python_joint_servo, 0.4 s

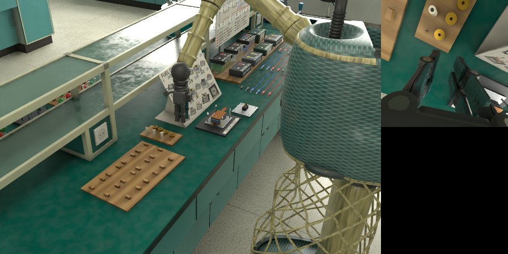R joints 124 29 28 116 106 41 -109, 645 -186 952, 0 0 -100, -12 -99 0, 27. Torso joints 759. Base. Camera 233 1411 1934, 19 -82 -53, -97 -22 0
arm.servo_j([2.168, 0.502, 0.490, 2.033, 1.842, 0.712, -1.909])
arm.gripper.move(0.027)
torso.move(0.759)
base.move(0.000, 0.000, 0.000)

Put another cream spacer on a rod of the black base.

arm.servo_j([2.033, 0.441, 0.582, 1.838, 1.896, 0.750, -2.150])
